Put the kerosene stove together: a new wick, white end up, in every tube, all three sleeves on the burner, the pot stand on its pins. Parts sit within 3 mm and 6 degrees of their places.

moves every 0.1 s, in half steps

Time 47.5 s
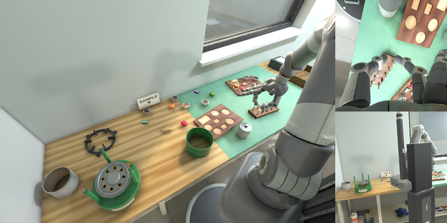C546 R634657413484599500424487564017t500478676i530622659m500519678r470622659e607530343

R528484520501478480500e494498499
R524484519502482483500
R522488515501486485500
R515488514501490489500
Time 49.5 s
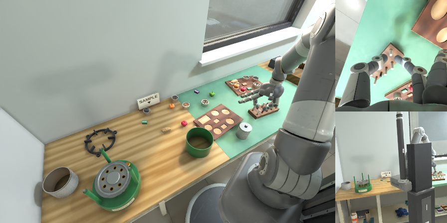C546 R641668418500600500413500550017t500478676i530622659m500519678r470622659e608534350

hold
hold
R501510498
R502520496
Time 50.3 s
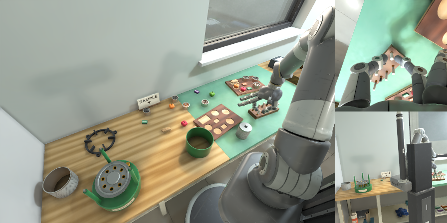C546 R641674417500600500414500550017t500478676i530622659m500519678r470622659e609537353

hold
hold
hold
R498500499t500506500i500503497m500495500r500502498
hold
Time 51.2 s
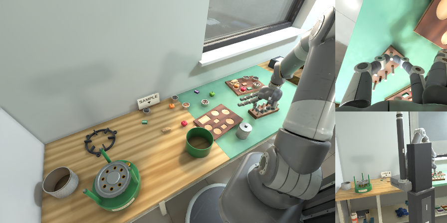C546 R641673417499600500414499550006t500485677i530621660m500515679r470621661e610537352

R500488500t500508496i500499501m500486494r500499501
R500474500t500511494i500495504m500481491r500495504
R498466499i500493506m500482492r500493506
R498458499t500511495i500492506m500482492r500492506
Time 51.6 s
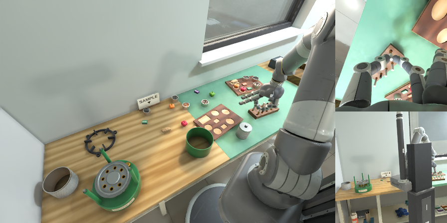C546 R641668417499600501414499550004t500486675i530615665m500513678r470615665e609535350

R494440499i500493505r500493505
R485424499i500495503
R464414500
R445416500i500501499r500501499
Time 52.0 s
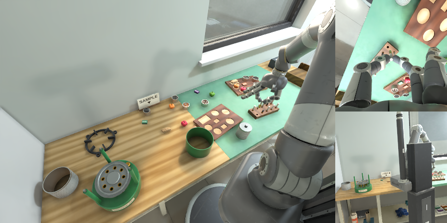C546 R635651417499600501414499550004t500486675i530603673m500513678r470606671e604528342

R426428497
R413442495499502502500
R405456494499504502500
R400468491500506500500
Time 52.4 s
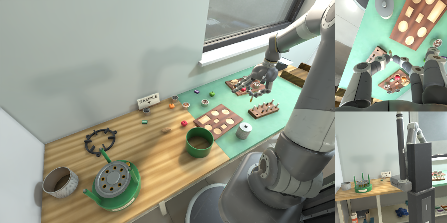C546 R616639416499600501415498552004t500486675i530603674m500513678r470603673e595522333

R394478488500508500500
R393486486499510502500
R394494484499512502500
R393498481499514502500
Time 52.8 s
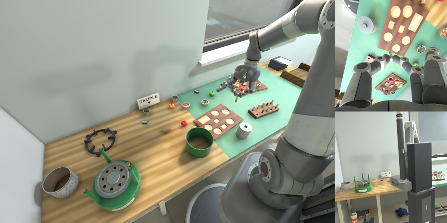C546 R592636413499600501419498559004t500486675i530603674m500513678r470603673e589519326

R395498478499514502500
R396498476500514500500
R398500472500514500500
R397500470499514502500
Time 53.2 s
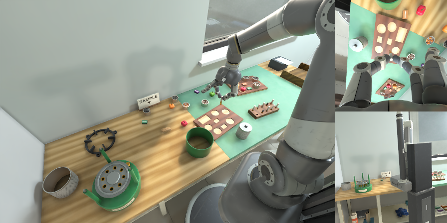C546 R569636407499600502426498568004t500486675i530603674m500513678r470603673e584518321

R397500465499514502500
R400500464499516502500
R401500461499514502500
R402500459500514500500
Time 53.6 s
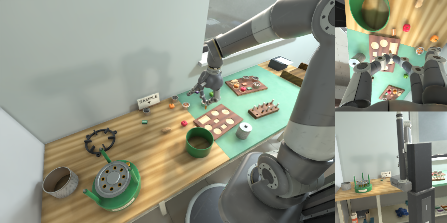C546 R547636399499600501434498576004t500486675i530603674m500513678r470603673e580517318

R402500454500514500500
R404500451499514502500
R407500450499514502500
R407500448499514502500
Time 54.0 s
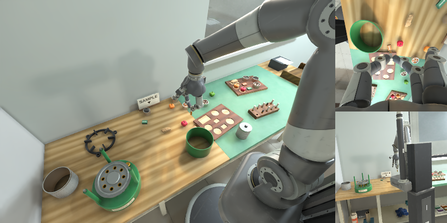C546 R526636388499600501443498582004t500486675i530603674m500513678r470603673e576517317

R407500444499514502500
R411500441501516503500
R413500437501516503500
R415500436500514500500
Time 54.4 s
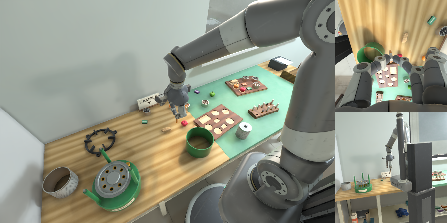C546 R506636374499600502453498588004t500486675i530603674m500513678r470603673e571518315

R414500434500514500500e479504507
R417500433499514502500
R422498428499514502500
R421498426499514502500
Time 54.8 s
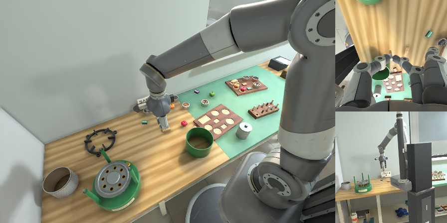C546 R488636359499600502463498593004t500486675i530603674m500513678r470603673e566519316

R423500425499514502500
R426500424499514502500
R430502421500512500500
R429504418500510500500
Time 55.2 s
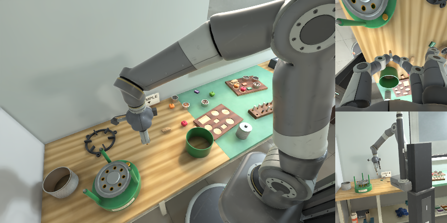C546 R472636342500600502473498596004t500486675i530603674m500513678r470603673e558521316

R431506417499508502500t500510496m500481491
R434508416499506502500
R438514416499504502500
R441522416
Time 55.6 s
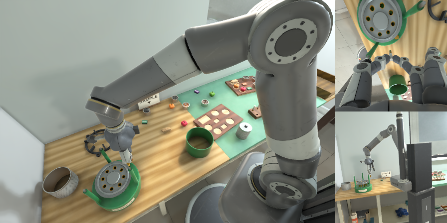C546 R458639323500600502477498597004t500486675i530603674m500513678r470603673e547525315

R448530425
R458536440
R476534464
R492524485
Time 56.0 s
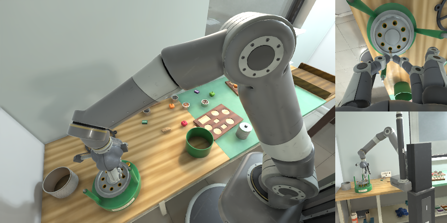C546 R450646312500600502477498597004t500486675i530603674m500513678r470603673e537529314

R499512497500502500500
R502504501
hold
hold
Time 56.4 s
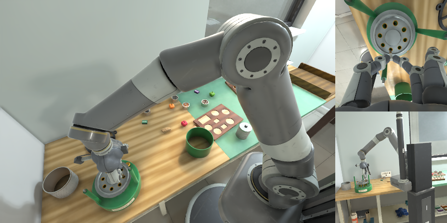C546 R450647312500600502478498598004t500486675i530603674m500513678r470603673e536530314

hold
hold
R499504497505500504500t500513495i500506496m500477489
R499508497508500506500t500522490i500507495m500465481r500506496
